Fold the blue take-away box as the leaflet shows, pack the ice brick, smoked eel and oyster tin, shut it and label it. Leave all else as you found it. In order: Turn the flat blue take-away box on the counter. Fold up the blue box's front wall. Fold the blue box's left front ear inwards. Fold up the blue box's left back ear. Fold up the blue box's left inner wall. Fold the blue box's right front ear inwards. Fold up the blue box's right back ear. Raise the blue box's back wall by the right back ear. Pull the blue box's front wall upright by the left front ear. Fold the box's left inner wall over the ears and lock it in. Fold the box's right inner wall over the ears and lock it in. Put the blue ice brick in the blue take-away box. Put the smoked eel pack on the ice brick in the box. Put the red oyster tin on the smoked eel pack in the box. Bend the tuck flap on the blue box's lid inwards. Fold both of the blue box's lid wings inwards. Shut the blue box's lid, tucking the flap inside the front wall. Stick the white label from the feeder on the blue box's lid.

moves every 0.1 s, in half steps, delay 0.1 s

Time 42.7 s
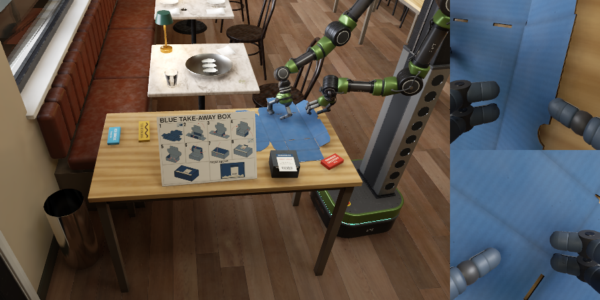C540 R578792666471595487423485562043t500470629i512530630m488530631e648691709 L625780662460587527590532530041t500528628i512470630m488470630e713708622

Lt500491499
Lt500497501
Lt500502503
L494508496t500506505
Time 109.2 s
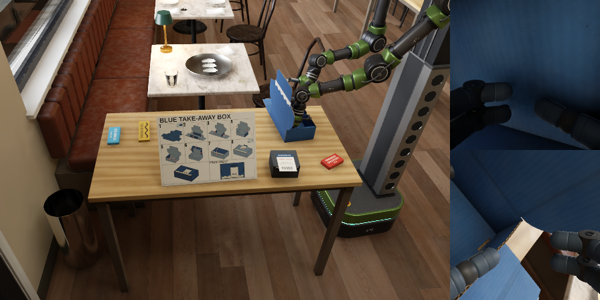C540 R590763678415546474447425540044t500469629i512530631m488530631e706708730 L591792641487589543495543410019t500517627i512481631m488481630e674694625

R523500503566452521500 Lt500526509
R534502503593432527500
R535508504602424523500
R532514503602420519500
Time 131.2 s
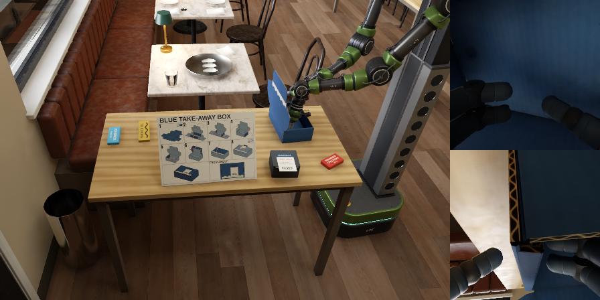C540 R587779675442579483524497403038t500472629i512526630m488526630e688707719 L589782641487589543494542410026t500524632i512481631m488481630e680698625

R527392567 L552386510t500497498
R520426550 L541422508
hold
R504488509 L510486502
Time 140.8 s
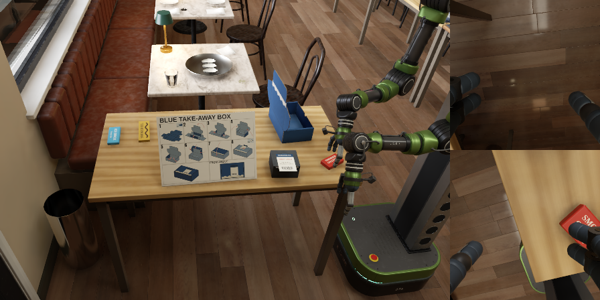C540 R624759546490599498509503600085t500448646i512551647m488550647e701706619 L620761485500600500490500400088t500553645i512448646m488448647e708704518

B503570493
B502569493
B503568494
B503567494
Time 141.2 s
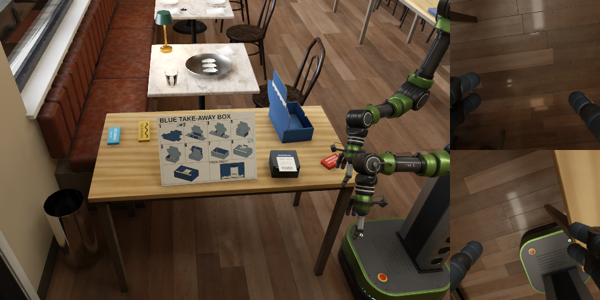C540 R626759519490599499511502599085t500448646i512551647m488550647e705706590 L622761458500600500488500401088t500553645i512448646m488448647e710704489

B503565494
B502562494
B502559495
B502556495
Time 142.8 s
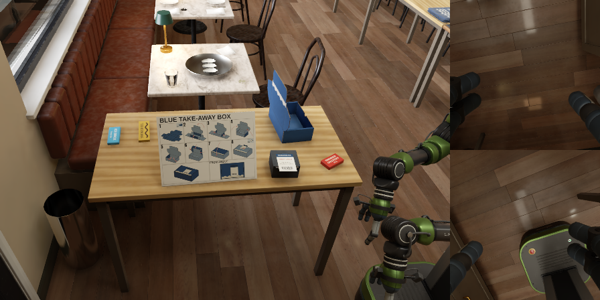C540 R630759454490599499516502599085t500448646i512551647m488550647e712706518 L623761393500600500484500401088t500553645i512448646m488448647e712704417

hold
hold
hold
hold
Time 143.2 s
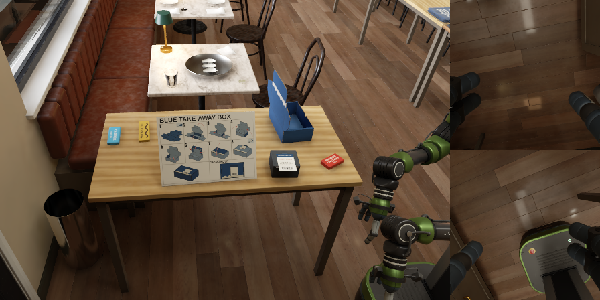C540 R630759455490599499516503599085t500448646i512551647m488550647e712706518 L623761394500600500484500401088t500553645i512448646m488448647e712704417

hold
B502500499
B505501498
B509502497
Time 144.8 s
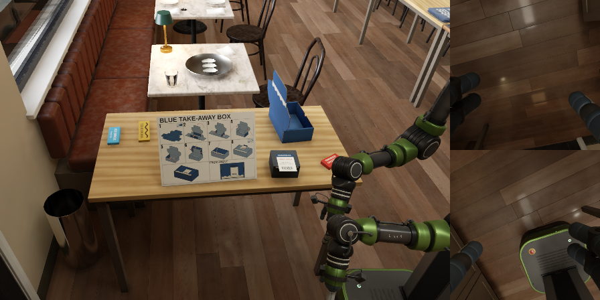C540 R592759454490599500523503597085t500448646i512551647m488550647e681706511 L580761394500600500476500403088t500553645i512448646m488448647e673704410

B553511484
B555512483
B557512483
B559513483
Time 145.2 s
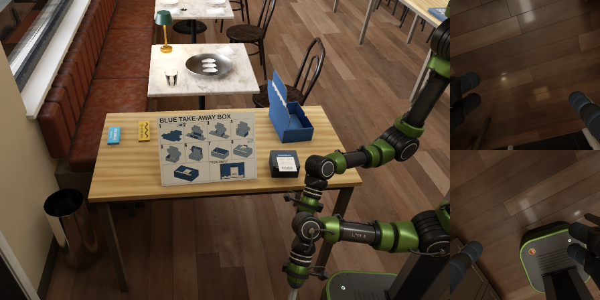C540 R569759455490599500528503596085t500448646i512551647m488550647e661706508 L554761396500600500472500404088t500553645i512448646m488448647e649704408

B560513482
B561513482
B562513482
B563513482
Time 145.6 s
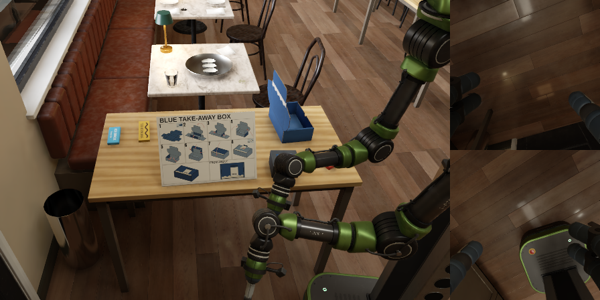C540 R543759457490599501533502594085t500448646i512551647m488550647e638706506 L525761399500600500467500406088t500553645i512448646m488448647e620704406

B564513481
B564513481
B563514481
B563514481
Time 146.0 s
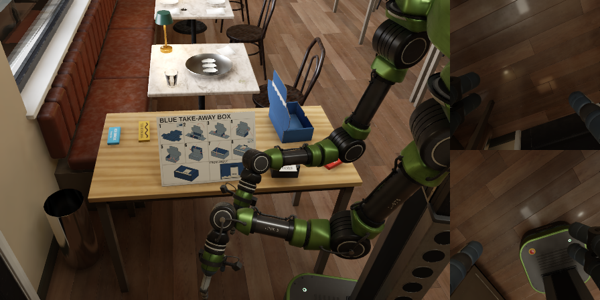C540 R515759462490599502538502592085t500448646i512551647m488550647e613706505 L494761404500600500461500408088t500553645i512448646m488448647e590704406

B562513481
B561513482
B560513482
B559512483
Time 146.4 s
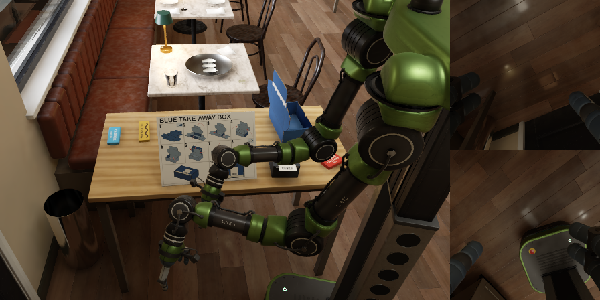C540 R489759467490599502543502590085t500448646i512551647m488550647e589706505 L465761411500600500456500410088t500553645i512448646m488448647e561704408

B557512483
B555512484
B553511484
B550510485
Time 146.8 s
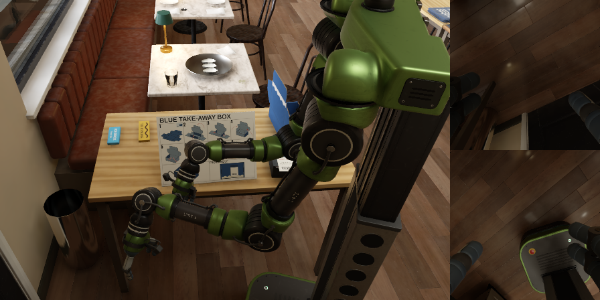C540 R466759474490599503548502588085t500448646i512551647m488550647e567706506 L438761419500600500452500412088t500553645i512448646m488448647e534704411

B548510486
B545510487
B542510487
B539509488
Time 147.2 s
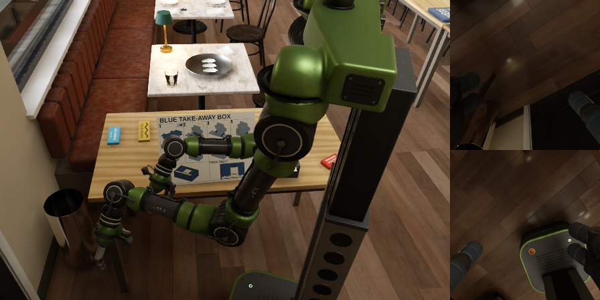C540 R446759480490599503551502586085t500448646i512551647m488550647e548706508 L417761426500600500448500414088t500553645i512448646m488448647e511705414

B536508489
B532507491
B528506492
B525505493
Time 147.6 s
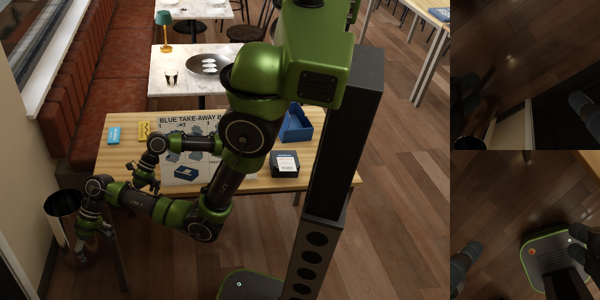C540 R432759485490599503554502584085t500448646i512551647m488550647e534706510 L401761432500600500446500416088t500553645i512448646m488448647e494705418

B521505493
B517504495
B513503496
B509502498
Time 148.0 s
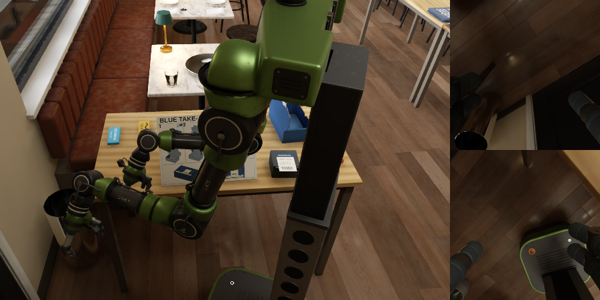C540 R424759488490599503555502583085t500448646i512551647m488550647e526706512 L392761436500600500444500417088t500553645i512448646m488448647e484705420

B505501498
hold
hold
hold
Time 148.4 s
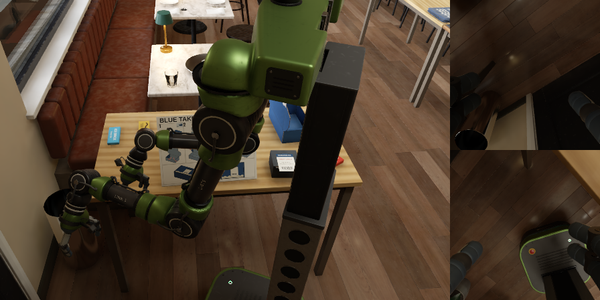C540 R422759489490599503556502583085t500448646i512551647m488550647e524706512 L390761437500600500444500417088t500553645i512448646m488448647e481705421

hold
hold
hold
B503500495
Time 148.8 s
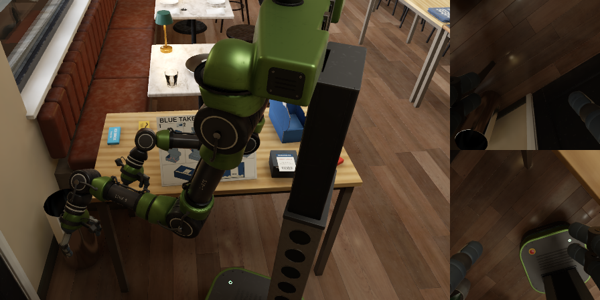C540 R422759489490599503556503583085t500448646i512551647m488550647e524706512 L390761437500600500444500417088t500553645i512448646m488448647e481704421

B510501485
B519502473
B527503462
B533503451
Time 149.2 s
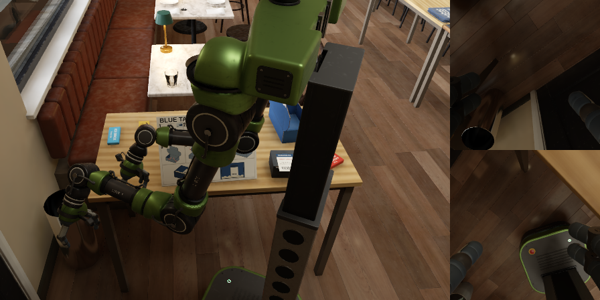C540 R420758497490599504560503580085t500448646i512551647m488550647e522706514 L385760446500600500440500420088t500553645i512448646m488448647e476704424

B540503442
B545503434
B549502428
B552502423
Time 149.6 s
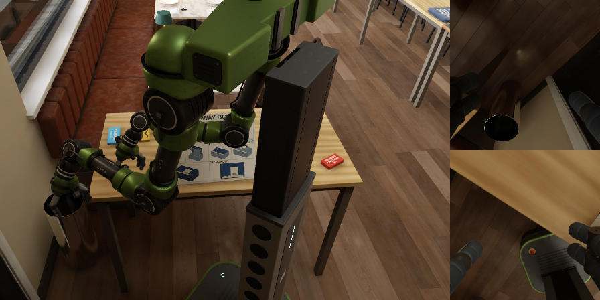C540 R412759523492599506573502568085t500448646i512551647m488550647e516706522 L368761480500600500426500432088t500553645i512448646m488448647e456704441

B554502420
B554503419
B553503421
B552503423
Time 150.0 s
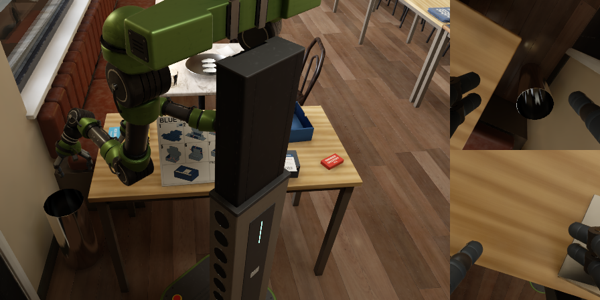C540 R410759560493599507587502549085t500448646i512551647m488550647e511706534 L358761528500600500413500451088t500553645i512448646m488448647e434704469

B549502427
B545502434
B540502442
B533503451
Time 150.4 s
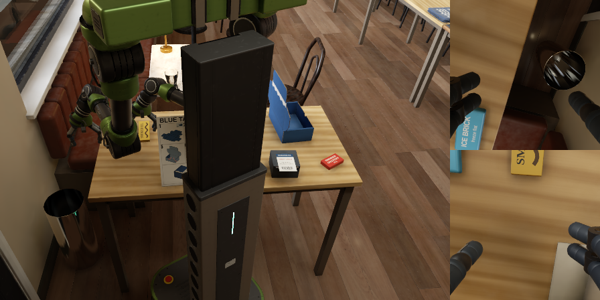C540 R415759593495600508595502530085t500448646i512551647m488550647e509706546 L357761572500600500404500470088t500553645i512448646m488448647e420705499

B526502460
B519502472
B511501484
hold
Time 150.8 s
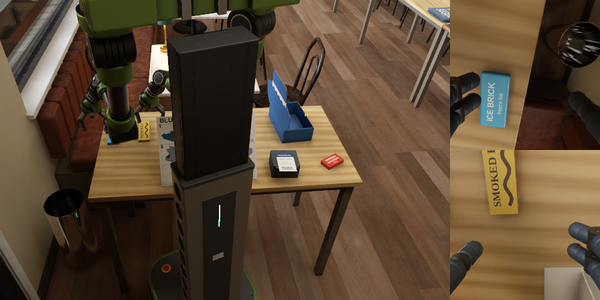C540 R421759608496599509598503520085t500448646i512551647m488550647e509706553 L361761594500600500402500481088t500553645i512448646m488448647e415705517

hold
hold
hold
hold
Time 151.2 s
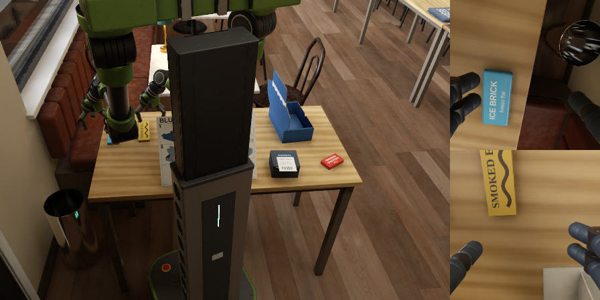C540 R421758608496599509598503519085t500448646i512551647m488550647e509706553 L362761594500600500402500481088t500553645i512448646m488448647e414705518

L510524533503502501500
L522546560504504500500
L532562582507504501500
L535566590509504500500
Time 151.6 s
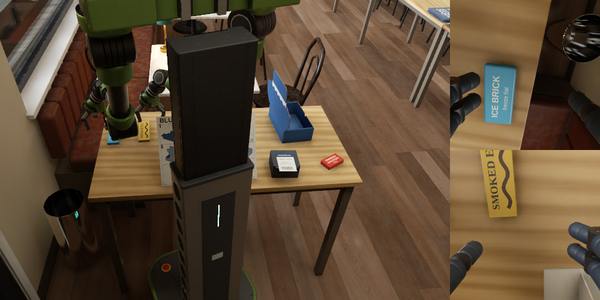C540 R421759609496599509598502519085t500448646i512551647m488550647e509706554 L363766600500600501402500482088t500553645i512448646m488448647e414704521

L536568593510504502500
L534564588509504500500
L525544563507504501500
hold
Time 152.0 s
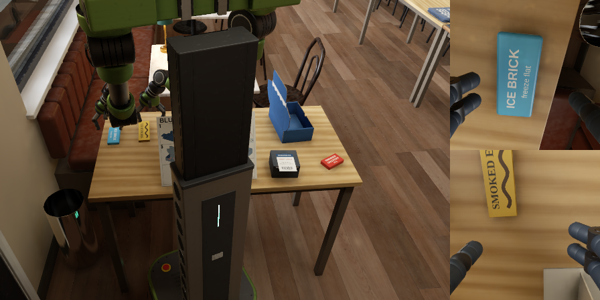C540 R421759609496599509598502519085t500448646i512551647m488550647e509706554 L369777615499600505401500484088t500553645i512448646m488448647e412699534

L506506508
hold
hold
hold
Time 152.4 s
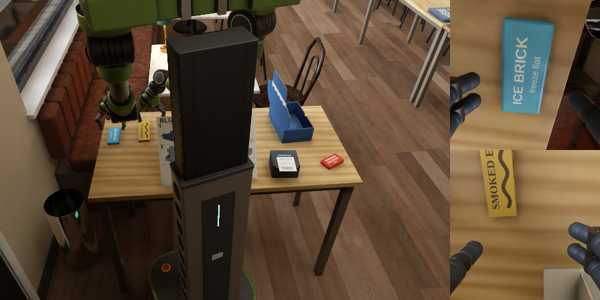C540 R421759609496599509598503519085t500448646i512551647m488550647e509706553 L370779618499600507401500485088t500553645i512448646m488448647e412697538

hold
hold
L499498498
L500498496
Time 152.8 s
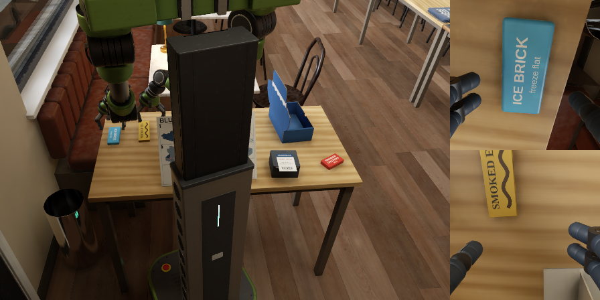C540 R421759609496599509598503519085t500448646i512551647m488550647e509706554 L370779618499600507401500485088t500553645i512448646m488448647e412697538

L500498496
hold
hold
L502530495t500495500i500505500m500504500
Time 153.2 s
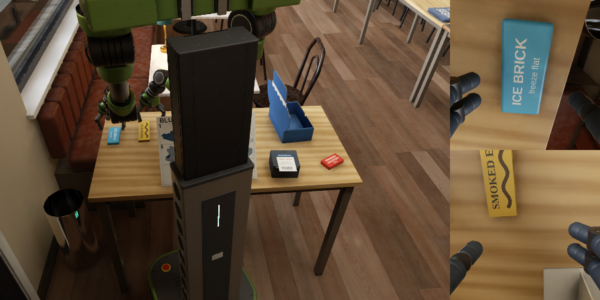C540 R421758609496599509598503519085t500448646i512551647m488550647e509706553 L370779618499600507401500485088t500553645i512448646m488448647e412697537

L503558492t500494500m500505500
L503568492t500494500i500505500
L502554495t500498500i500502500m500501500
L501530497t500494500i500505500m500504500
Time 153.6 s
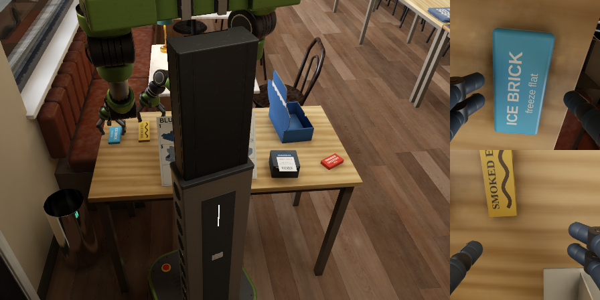C540 R421759609496599509598503519085t500448646i512551647m488550647e509706553 L370787617499600507401500485078t500547645i512453646m488452647e411695540

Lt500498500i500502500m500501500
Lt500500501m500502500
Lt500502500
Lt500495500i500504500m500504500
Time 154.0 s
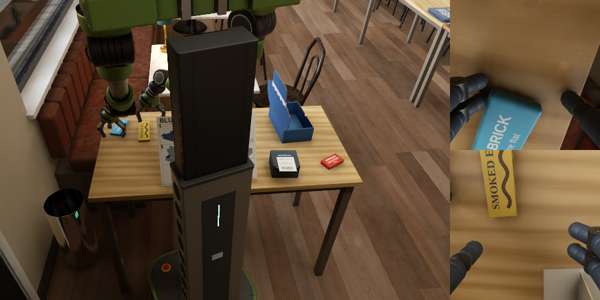C540 R421759609496599509598503519085t500448646i512551647m488550647e509706553 L370790617499600507401500485074t500546646i512455646m488454647e410694542

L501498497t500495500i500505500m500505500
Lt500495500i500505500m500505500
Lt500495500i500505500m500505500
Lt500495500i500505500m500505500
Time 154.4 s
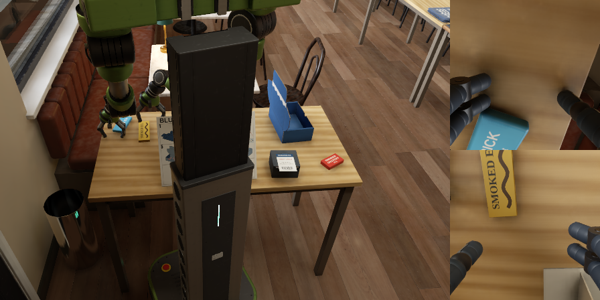C540 R421759609496599509598503519085t500448646i512551647m488550647e509706553 L370790617499600507401500485065t500541646i512459646m488458647e410694542

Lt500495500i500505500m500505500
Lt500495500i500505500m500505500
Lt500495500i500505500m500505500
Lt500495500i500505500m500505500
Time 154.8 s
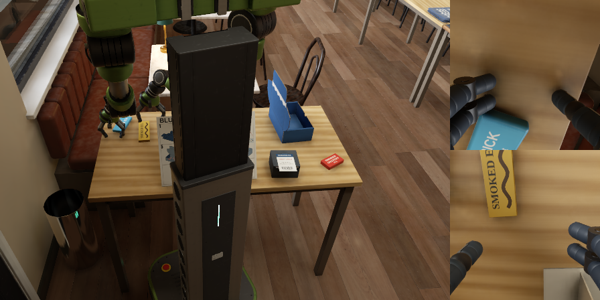C540 R421759609496599509598503519085t500448646i512551647m488550647e509706553 L370790617499600507401500485054t500535646i512464646m488464647e410694542

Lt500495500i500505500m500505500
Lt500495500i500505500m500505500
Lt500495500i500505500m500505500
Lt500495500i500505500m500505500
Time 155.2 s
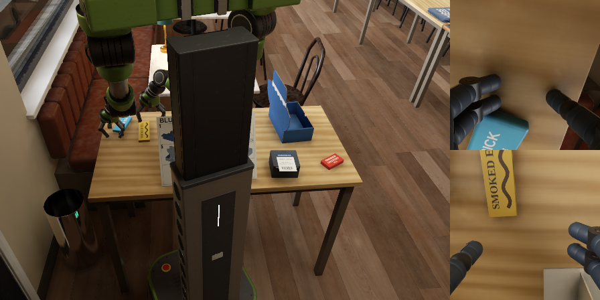C540 R421759609496599509598503519085t500448646i512551647m488550647e509706553 L370790617499600507401500485043t500529646i512469646m488469647e410694542

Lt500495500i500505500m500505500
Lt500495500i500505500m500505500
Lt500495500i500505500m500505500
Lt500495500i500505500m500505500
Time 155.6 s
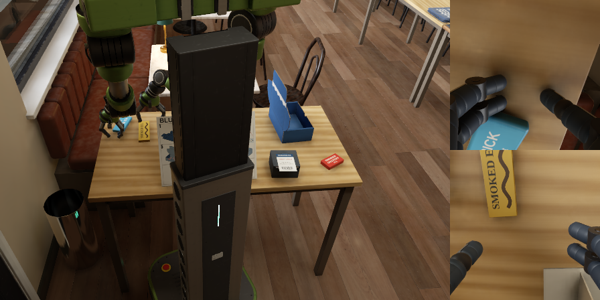C540 R421759609496599509598503519085t500448646i512551647m488550647e509706554 L370790617499600507401500485031t500523646i512474646m488475647e410694542

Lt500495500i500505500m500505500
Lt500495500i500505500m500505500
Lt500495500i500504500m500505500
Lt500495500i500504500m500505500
